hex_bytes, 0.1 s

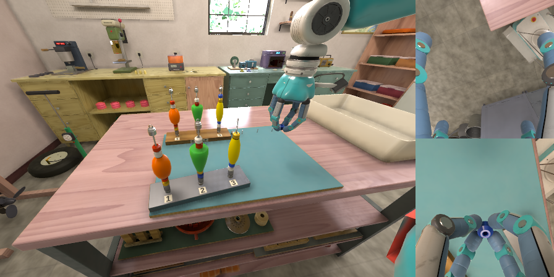R 198 182 328, 1 100 0, -84 0 -54, 13, tips 0 -13 123, 14 0 123, 0 14 123, -13 0 123. L -429 -63 117, 0 100 0, 85 0 53, 126, tips 0 73 123, 73 0 123, 0 -73 123, -73 0 123. Base. Head -32 34. Camera 340, 0 57 82, 100 0 0

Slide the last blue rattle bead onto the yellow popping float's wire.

7E38E0750800800800EAD800800800800800800800800800800800800800800800800800800000800800800800800800800800800800800800800800800800800
